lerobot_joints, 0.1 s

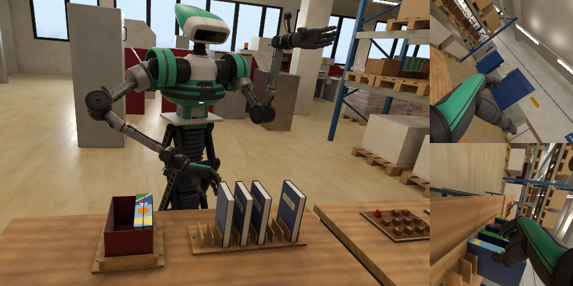R joints 19 65 -61 111 43 -4 -61, 426 -160 124, 82 6 -57, -9 100 -2, 41, tips 15 19 124, 21 75 126, 4 75 125, -13 75 121, -27 77 109. L joints 50 1 1 128 6 -80 90, 504 178 747, 74 -66 12, -66 -75 -8, 96, tips 15 12 123, 21 -106 124, 4 -106 125, -13 -107 122, -28 -104 102. Torso joints 433. Base. Camera 1192 -705 662, -77 55 -33, 55 83 9
{"right_j1.pos": 18.9, "right_j2.pos": 64.9, "right_j3.pos": -61.3, "right_j4.pos": 111.0, "right_j5.pos": 42.9, "right_j6.pos": -3.6, "right_j7.pos": -61.4, "right_grip.pos": 43, "right_thumb_x.pos": 14.9, "right_thumb_y.pos": 19.0, "right_thumb_z.pos": 124.3, "right_index_x.pos": 20.9, "right_index_y.pos": 74.6, "right_index_z.pos": 125.8, "right_middle_x.pos": 3.5, "right_middle_y.pos": 75.1, "right_middle_z.pos": 125.3, "right_ring_x.pos": -12.9, "right_ring_y.pos": 75.3, "right_ring_z.pos": 121.2, "right_little_x.pos": -27.2, "right_little_y.pos": 77.3, "right_little_z.pos": 109.3, "left_j1.pos": 50.3, "left_j2.pos": 0.7, "left_j3.pos": 1.2, "left_j4.pos": 128.1, "left_j5.pos": 6.1, "left_j6.pos": -79.9, "left_j7.pos": 89.8, "left_grip.pos": 100, "left_thumb_x.pos": 15.1, "left_thumb_y.pos": 12.0, "left_thumb_z.pos": 123.1, "left_index_x.pos": 21.1, "left_index_y.pos": -105.6, "left_index_z.pos": 124.2, "left_middle_x.pos": 4.0, "left_middle_y.pos": -106.2, "left_middle_z.pos": 125.3, "left_ring_x.pos": -12.6, "left_ring_y.pos": -106.9, "left_ring_z.pos": 121.5, "left_little_x.pos": -28.1, "left_little_y.pos": -104.4, "left_little_z.pos": 102.2, "t1.pos": 432.6, "forward.pos": 0.0, "left.pos": 0.0, "turn_left.pos": 0.0}

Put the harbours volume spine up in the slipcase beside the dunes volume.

{"right_j1.pos": -1.7, "right_j2.pos": 52.1, "right_j3.pos": -40.1, "right_j4.pos": 110.6, "right_j5.pos": 29.0, "right_j6.pos": -7.5, "right_j7.pos": -64.6, "right_grip.pos": 42, "right_thumb_x.pos": 14.9, "right_thumb_y.pos": 18.6, "right_thumb_z.pos": 124.3, "right_index_x.pos": 20.9, "right_index_y.pos": 74.7, "right_index_z.pos": 125.8, "right_middle_x.pos": 3.6, "right_middle_y.pos": 75.1, "right_middle_z.pos": 125.3, "right_ring_x.pos": -12.8, "right_ring_y.pos": 75.4, "right_ring_z.pos": 121.1, "right_little_x.pos": -27.2, "right_little_y.pos": 77.4, "right_little_z.pos": 109.3, "left_j1.pos": 50.3, "left_j2.pos": 0.7, "left_j3.pos": 1.3, "left_j4.pos": 128.2, "left_j5.pos": 6.1, "left_j6.pos": -80.0, "left_j7.pos": 89.8, "left_grip.pos": 100, "left_thumb_x.pos": 15.1, "left_thumb_y.pos": 12.0, "left_thumb_z.pos": 123.1, "left_index_x.pos": 21.1, "left_index_y.pos": -105.6, "left_index_z.pos": 124.2, "left_middle_x.pos": 4.0, "left_middle_y.pos": -106.2, "left_middle_z.pos": 125.3, "left_ring_x.pos": -12.6, "left_ring_y.pos": -106.9, "left_ring_z.pos": 121.5, "left_little_x.pos": -28.1, "left_little_y.pos": -104.4, "left_little_z.pos": 102.2, "t1.pos": 432.7, "forward.pos": 0.0, "left.pos": -0.1, "turn_left.pos": 0.0}
